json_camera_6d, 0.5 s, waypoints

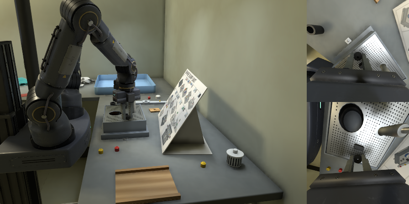R -116 62 995, -1 95 31, 83 -16 53, 23. L -149 6 1174, -1 95 30, 80 19 -56, 23. Base. Camera 451, 1 -95 -30
{"right": {"position": [-0.116, 0.062, 0.995], "rotation": [-0.557, -0.261, 0.788, 0.830, -0.162, 0.533], "gripper": 0.023}, "left": {"position": [-0.149, 0.006, 1.174], "rotation": [0.594, -0.236, 0.769, 0.804, 0.186, -0.565], "gripper": 0.023}, "base": [0.000, 0.000, 0.000]}

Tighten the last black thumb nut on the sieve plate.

{"right": {"position": [-0.115, 0.063, 0.995], "rotation": [0.524, -0.252, 0.814, 0.852, 0.171, -0.495], "gripper": 0.019}, "left": {"position": [-0.148, 0.006, 1.177], "rotation": [0.981, 0.071, -0.181, -0.194, 0.293, -0.936], "gripper": 0.019}, "base": [0.000, 0.000, 0.000]}
